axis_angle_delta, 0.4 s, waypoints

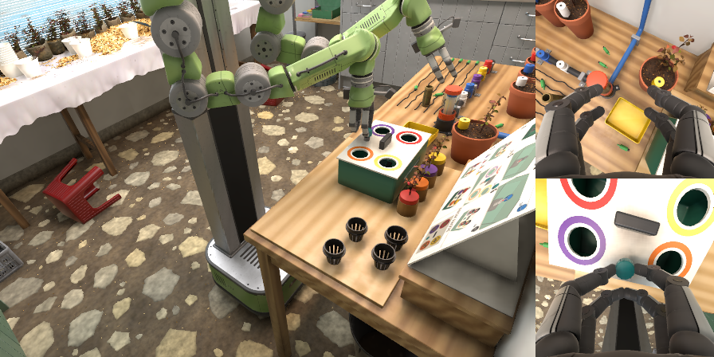R 418 138 152, 7 2 -100, 26 -96 0, 19, tips 18 -17 145, 18 18 145, -18 3 140, -18 -6 141. L 548 427 252, 49 24 -84, 44 -90 1, 61, tips 19 39 147, 18 -39 147, -18 -39 147, -18 39 147. Base. Camera 803 -691 707, -55 55 -63, 77 63 -11

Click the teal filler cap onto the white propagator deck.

right position: -0.1 -0.1 -1.6; rotation: 0.96 0.26 0.12 0.2; gripper: 0.5; thumb: 0.0 3.6 -2.3; index: 0.0 -5.1 -3.8; middle: 0.0 -3.3 -2.7; ring: 0.0 3.5 -2.9
left position: 0.0 0.0 0.0; gripper: 6.1; thumb: 0.0 -0.1 0.0; index: 0.0 0.0 0.0; middle: 0.0 0.0 0.0; ring: 0.0 0.1 0.0
base: 0.0 0.0 0.0
